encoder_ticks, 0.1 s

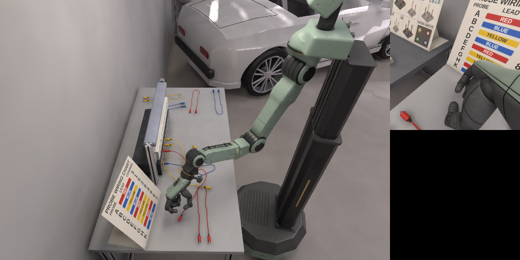R joints -42 21 85 14 -69 23, 494 507 903, -30 36 -89, 87 48 -10, 13, tips 22 34 129, 24 79 130, 8 52 90, -13 48 80. Torso joints 702. Base. Camera 274 1068 1977, 19 -71 -68, -97 -24 -1
1565,2286,3018,2211,1265,2311,13,22,34,129,24,79,130,8,52,90,-13,48,80,702,0,0,2048

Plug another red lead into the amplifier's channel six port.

1529,2245,3036,2241,1323,2290,12,22,33,129,23,78,131,8,52,89,-13,48,80,702,0,0,2048
